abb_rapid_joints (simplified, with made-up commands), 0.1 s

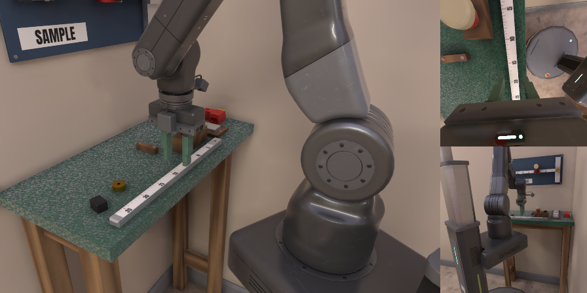R joints -31 28 115 0 37 92, 382 117 898, 0 0 -100, -87 -49 0, 39. Torso joints 457. Base. Camera -177 396 1241, 73 -51 -45, -55 -83 5
MoveAbsJ [-31.0,28.3,114.9,-0.3,36.8,92.0], v10, fine, tool0;
g_MoveTo 38.7;
Set_torso [457.1];
Set_base [0.0,0.0,0.0];

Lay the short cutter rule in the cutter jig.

MoveAbsJ [-30.7,30.9,115.2,0.3,34.0,90.9], v150, fine, tool0;
